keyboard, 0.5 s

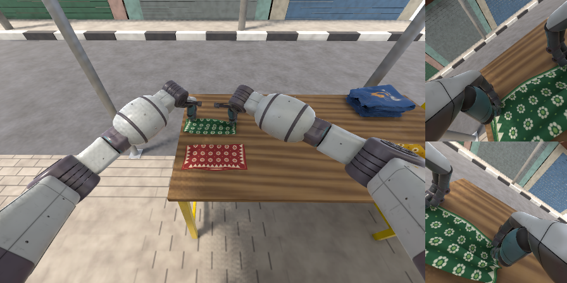R 104 589 665, 0 100 0, 11 0 99, 0, tips 23 51 151, 30 71 154, 6 72 153. L -113 590 700, 0 100 1, -15 1 -99, 0, tips 22 -53 151, 30 -70 153, 6 -67 152. Base. Head 0 48. Camera 1414, 0 74 67, 100 0 0

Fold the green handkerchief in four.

R> a3 r30 s14 x1 thumb 0 2 0 index 0 -1 -1 middle 0 -1 0 L> a2 r30 s16
